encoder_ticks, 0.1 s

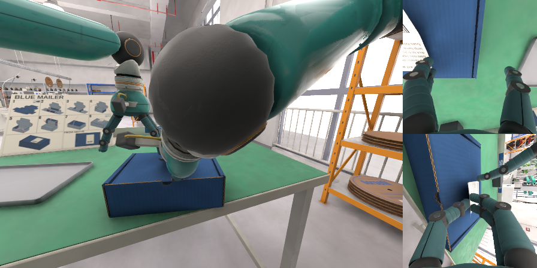R joints 104 37 -101 127 22 -88 125, 481 -1 114, 84 14 -53, 54 -3 84, 0, tips 0 -7 145, 12 7 146, -12 7 146. L joints 97 40 -71 72 86 -93 -40, 570 114 113, 1 7 -100, 4 100 7, 126, tips 0 75 146, 12 -74 147, -12 -73 147. Torso joints 460. Base. Head -9 14. Camera 199 -14 237, 96 -15 -24, -16 -99 0
3232,2464,896,3491,2298,1042,3468,0,0,-7,145,12,7,146,-12,7,146,3146,2500,1237,2871,3030,994,1598,126,0,75,146,12,-74,147,-12,-73,147,460,0,0,2048,1945,2208

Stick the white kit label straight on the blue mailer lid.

3231,2463,896,3489,2299,1043,3467,0,0,0,142,12,1,144,-12,1,143,3160,2444,1234,2829,3023,990,1614,126,0,74,145,12,-74,146,-12,-74,147,460,0,0,2048,1946,2208
